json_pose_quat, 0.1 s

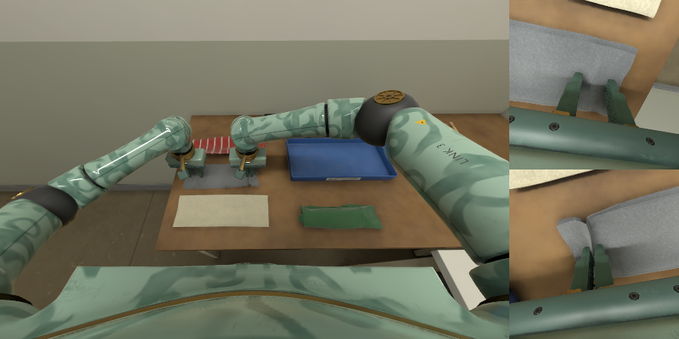R 456 20 15, 0 -2 -100, -1 100 -2, 4. L 453 216 15, 0 3 -100, 0 100 3, 31. Base. Head 0 58. Camera 139 0 546, 53 0 -85, 0 -100 0
{"right": {"position": [0.456, 0.020, 0.015], "rotation": [0.001, -0.005, 1.000, -0.010], "gripper": 0.004}, "left": {"position": [0.453, 0.216, 0.015], "rotation": [0.002, -0.002, -1.000, -0.013], "gripper": 0.031}, "base": [0.000, 0.000, 0.000], "head": [0.002, 1.012]}

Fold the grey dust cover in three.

{"right": {"position": [0.456, 0.019, 0.013], "gripper": 0.002}, "left": {"position": [0.452, 0.213, 0.011], "rotation": [0.003, -0.002, -1.000, -0.017], "gripper": 0.024}, "head": [0.003, 1.012]}
